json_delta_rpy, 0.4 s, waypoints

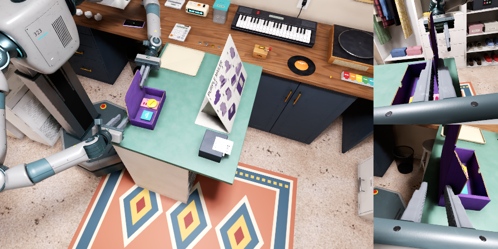R 449 -93 97, -14 86 -50, 99 16 0, 35. L 438 99 138, 18 -97 -16, -98 -18 0, 9. Base. Camera 983 -524 1101, -21 46 -86, 91 42 1

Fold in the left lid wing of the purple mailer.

{"right": {"position": {"x": 11.6, "y": 49.3, "z": 0.3}, "rotation": {"roll": 0.1, "pitch": -0.2, "yaw": -0.2}, "grip": 0.28}, "left": {"position": {"x": -2.1, "y": -1.2, "z": -0.7}, "rotation": {"roll": 0.4, "pitch": 0.5, "yaw": -1.4}, "grip": 0.04}, "base": {"forward": 0.0, "left": 0.3, "turn_left": 0.0}}
